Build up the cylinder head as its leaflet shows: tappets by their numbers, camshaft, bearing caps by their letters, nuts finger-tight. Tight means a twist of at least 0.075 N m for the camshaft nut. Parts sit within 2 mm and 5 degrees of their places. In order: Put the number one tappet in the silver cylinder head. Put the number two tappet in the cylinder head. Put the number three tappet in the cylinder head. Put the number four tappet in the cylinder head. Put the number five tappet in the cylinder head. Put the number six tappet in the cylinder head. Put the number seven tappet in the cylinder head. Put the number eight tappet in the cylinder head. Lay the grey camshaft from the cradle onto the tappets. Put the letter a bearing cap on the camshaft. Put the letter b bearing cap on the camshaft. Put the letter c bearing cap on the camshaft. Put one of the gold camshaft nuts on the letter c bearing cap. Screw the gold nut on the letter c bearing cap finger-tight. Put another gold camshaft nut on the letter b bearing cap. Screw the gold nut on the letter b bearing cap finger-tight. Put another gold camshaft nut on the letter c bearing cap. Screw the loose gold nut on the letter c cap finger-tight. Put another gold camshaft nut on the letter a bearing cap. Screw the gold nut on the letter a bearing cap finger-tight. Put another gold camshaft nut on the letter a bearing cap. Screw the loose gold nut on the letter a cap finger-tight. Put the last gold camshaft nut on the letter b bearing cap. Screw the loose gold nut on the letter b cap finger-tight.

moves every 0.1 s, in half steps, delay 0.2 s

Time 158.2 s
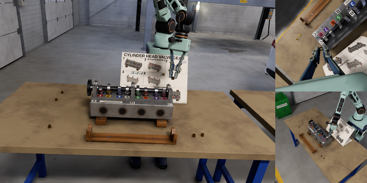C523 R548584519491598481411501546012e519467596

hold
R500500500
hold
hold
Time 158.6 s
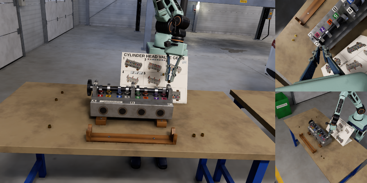C523 R547588520491598481411501546012e519467595

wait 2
R500502500
R499504498
R499508498
R500510500
R500512500
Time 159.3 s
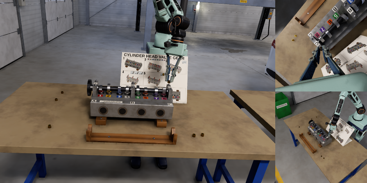C523 R547588519491598481411501546012e519468594

R500508500
hold
hold
hold
R500506500
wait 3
R501504502
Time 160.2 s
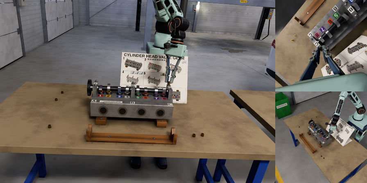C523 R547589519491598481411501546012e519468594

hold
R503506501
R502506499
R502504499
R501504497
hold
R499504498
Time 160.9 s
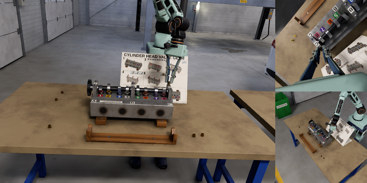C523 R547589519491598481411500546012e519468594

R497504499
hold
R497506502
R496506505
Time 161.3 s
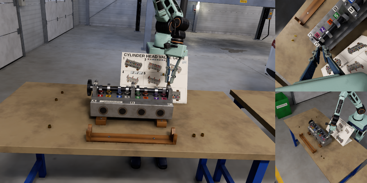C523 R547589519491598481411501546012e519468594

R497506507
R499506506
R501506504
R502506506
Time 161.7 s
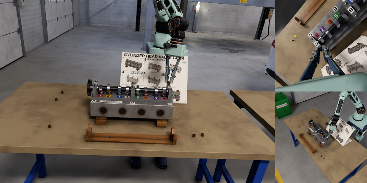C523 R546589520491598481411501546012e519468594

R505506504
hold
R501504502
R498504501
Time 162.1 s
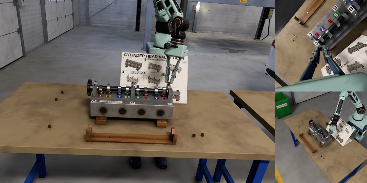C523 R547590520491598481411501546012e519468594

R498506501
hold
R500508500
hold
R500506500500500500500
hold
hold
hold
R499504498
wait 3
R497506499
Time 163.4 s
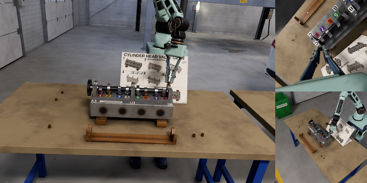C523 R547590520491598481411501546012e519468594

hold
R500504500
hold
R502506499
R501504497
hold
R499504496
R498504497
hold
R497504495
R496504498
R494504499
hold
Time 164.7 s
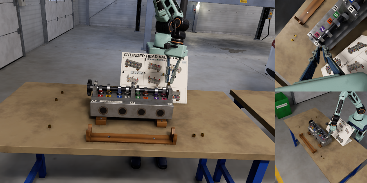C523 R547590520491598481411501546012e519468594

R496504501
R497506502
hold
R498506504
hold
R501506504
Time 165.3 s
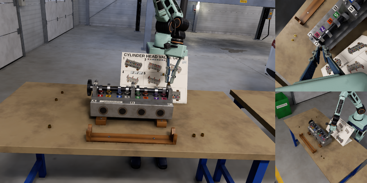C523 R547590520491598480411501546012e519468594

R502506503
hold
R504506502
R504506499
hold
R506506498
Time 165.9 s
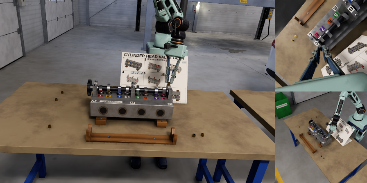C523 R547590520490598480411501546012e520468594

R505504497
R504504495
R504504492
R503504493
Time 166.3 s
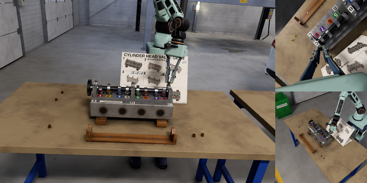C523 R547590520490598481411500546012e520468594

R502504492
R499502491
hold
R497502492
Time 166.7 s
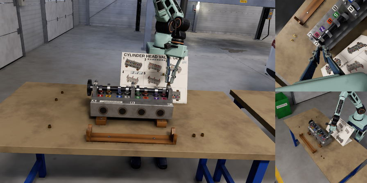C523 R547590520491598482411500546012e520469593

R499502498500500500500
hold
hold
hold
hold
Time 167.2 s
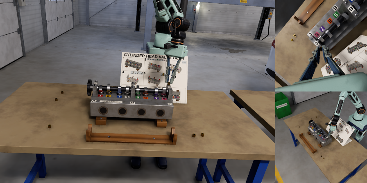C523 R547590520491598482411500546012e519468594

R499502498500500500510
hold
hold
hold
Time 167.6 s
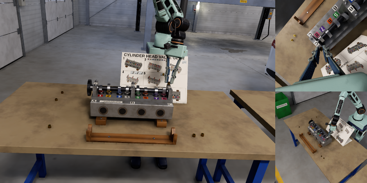C523 R547590520491598482411500546023e519469593

R500500500503500498500
R498500497519500489500
R497500492534500482485
R496502493526500485500
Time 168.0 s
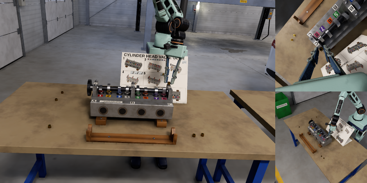C523 R547590520494599487411500546023e516471592

R502502499512500492500
R502498503502500499500
R502498503
hold
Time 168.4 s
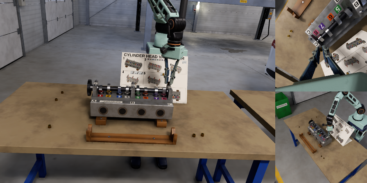C523 R546590518501600500411501546012e512478587

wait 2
R502498503500546500500
R502498503500594500500
R502498503501610502500
R504498502501614502500
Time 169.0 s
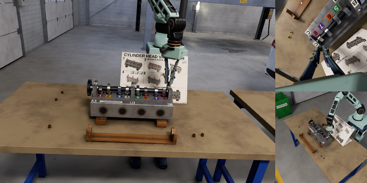C523 R546590518501600499424501565012e515475588

R504498502500614500500
R506498501500616500500
R506498498500616500500e534486501
R506498498500612500500
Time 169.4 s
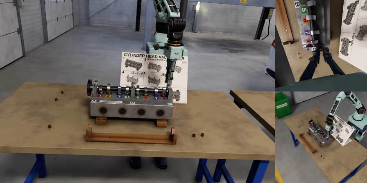C523 R546591519500600500497500600012e523471588

R505500497498612501500
R505500497498612501500
R504500495498614501500
R503500493498614501500
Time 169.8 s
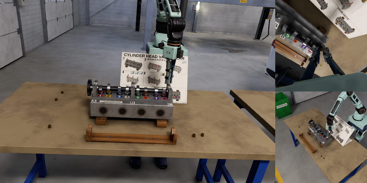C523 R546591520500600501579500561012e531469588

R503500493498614501500
R500500493498616501500
R500500493497614502500
R497500492497614502500e528494503
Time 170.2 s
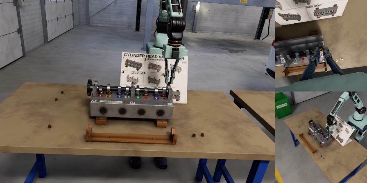C523 R547591520500600501600500492012e539467588

R497500492497616502500
R496500493497614502500
R496500493497612502500
R494500494498614501500
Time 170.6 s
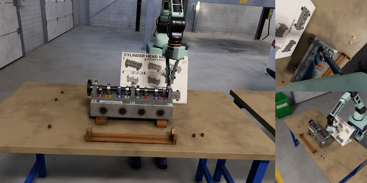C523 R547591520501600501561500421012e545467588

R493500497499614503500
R493500497499616503500
R494498499499616503500
R493498500499612503500
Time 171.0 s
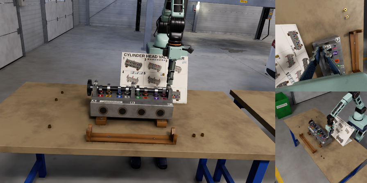C523 R547591519501600500482501402012e552467588

R494498502499614503500e529502500
R494498502499614503500
R495498503501616502500
R495498503501608502510
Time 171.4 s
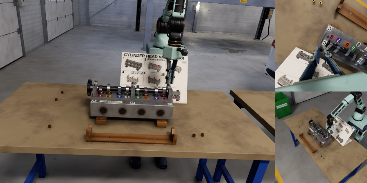C523 R547591519501600500416501446012e559467587

R498498504501566502500
R498498504501526502500
R500500500
R499500498501492502500
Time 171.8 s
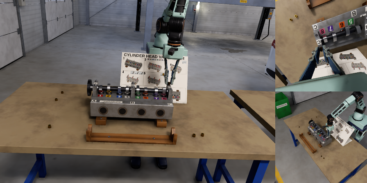C523 R547591519501600500400501505023e563468587

R500500500500450500500
R500500500500408500500
R498500501500386500500
R500500500500384500500
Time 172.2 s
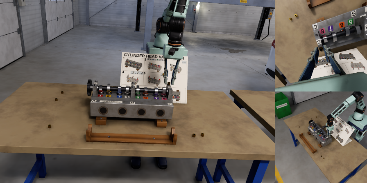C523 R547591519500600500404500471023e561468587

R500500500500384500500
R500500500500384500500
R500500500500382500500
R500500500502384499500
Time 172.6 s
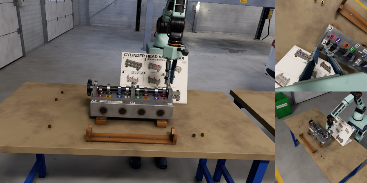C523 R547591519500600500451500413023e554467588

R500500500502384499500
R500500500500384500500
R500500500500384500500
R500500500502382499500
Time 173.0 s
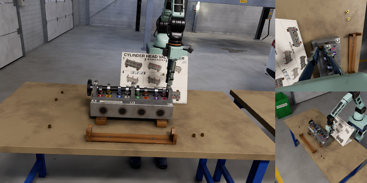C523 R547591519500600500534500406023e547466588

R500502500502384499500
R500500500500382500500
R500500500500384500500
R500500500502384499500
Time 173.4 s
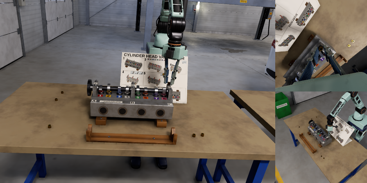C523 R547591519500600500594500466023e540467588

R500500500502382499500
R500500500500382500500e456510503
R500500500500384500500
R498500501500384500500
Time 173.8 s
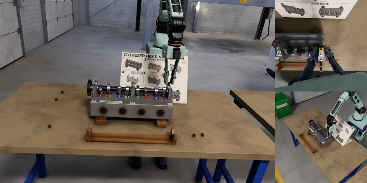C523 R547591519500600500586500551023e532468588

R500500500502382499500
R500502500502384499500
R500500500500382500500
R500500500499392498485
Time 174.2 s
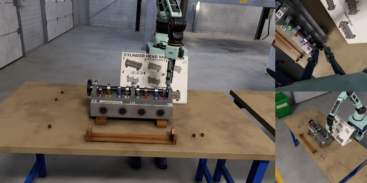C523 R547591519500600500517500599023e524471588

R500500500499432498500
R500500500500476500500
R502500499
hold
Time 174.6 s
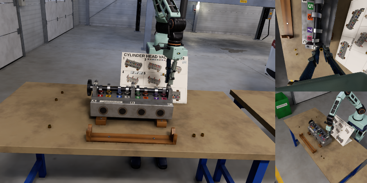C523 R546591519500600499456501590013e519473588

hold
hold
hold
R500500500500548500500
R500500500500596500500
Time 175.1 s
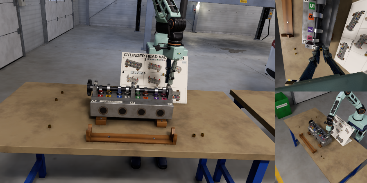C523 R546591519500600500456500590012e520473588

R502500499500616500500
R502500499500618500500
R502500499500616500500
R502500499500616500500e531490499
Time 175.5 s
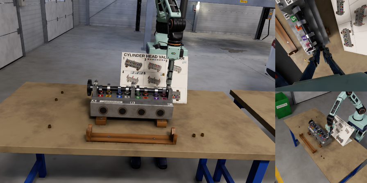C523 R546591519500600500532500595012e527470588

R501500497500618500500
R501500497500618500500
R501500497498616501500
R501500497499618503500
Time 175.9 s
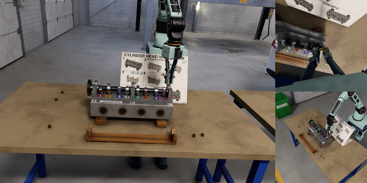C523 R546591519501600500593499537012e534468588

R499500496500616500500
R498500497500616500500
R498500497498616501500
R498500497499618503500
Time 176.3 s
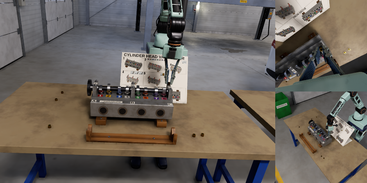C523 R547591519501600500588499453012e542467588

R498500497499618503500
R496500498498616501500e528500498
R496500498498618501500
R496500498498618501500
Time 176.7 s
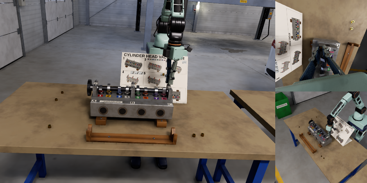C523 R547591519501600500520500402012e549466588

R496500498501620502500
R496500501501616502500
R496500501499616503500
R496500501499618503500
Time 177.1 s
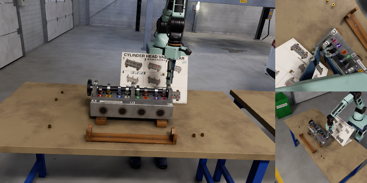C523 R547591519501600500430501429012e557467587

R496500501501618502500
R497500502501608502510
R498500501499566503500
hold
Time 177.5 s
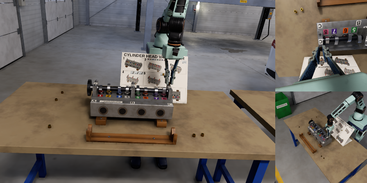C523 R547591519501600500400501495014e564469587

R500502500500504500500
R498502501500492500500
R500500500500450500500
R501500502500406500500
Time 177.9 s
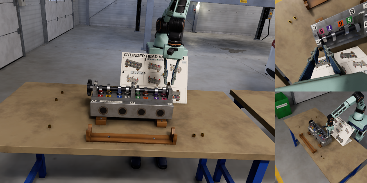C523 R546591519500600499400500504023e565469587

R500500500500386500500
R500500500500384500500
R500500500501384502500
R500500500501382502500
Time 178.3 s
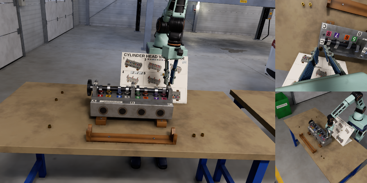C523 R546591519500600499425500434023e559467588

R500500500502382499500
R500500500502384499500
R500500500500384500500
R502498499500382500500
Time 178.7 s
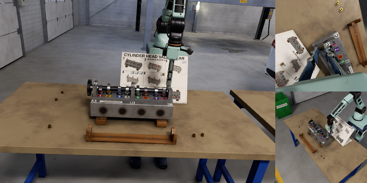C523 R546591519500600500502500400023e552467588

R500500500502382499500
R500500500502382499500
R500502500502384499500
R500500500500382500500e458504502
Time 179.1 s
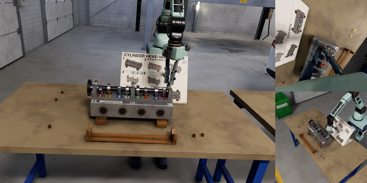C523 R546591519500600500578500438023e545467588

R500500500500384500500
R498500501500386500500
R500500500502386499500
R500500500502384499500
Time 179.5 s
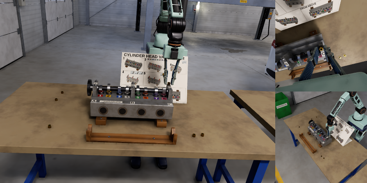C523 R546591519500600499595501530023e537467588

R500500500500382500500
R500500500500384500500
R500500500500384500500
R500502500502382499500
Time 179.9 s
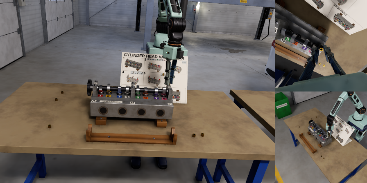C523 R546591519500600500548501588023e530469588

R500502500502382499500
R500500500500392500485
R500500500499432498500
hold
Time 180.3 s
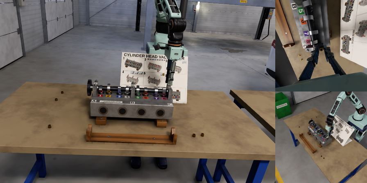C523 R546591519500600500466500594021e522472588

hold
hold
hold
hold
